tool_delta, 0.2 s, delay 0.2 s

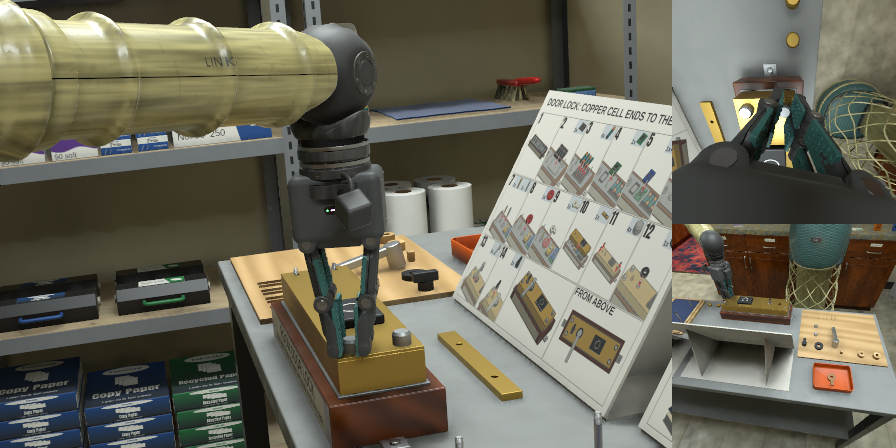R -11 278 831, 0 100 0, -99 1 11, 13. Camera 381, -2 21 98, 100 8 0

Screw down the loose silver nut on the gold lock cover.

R500500499500500495515
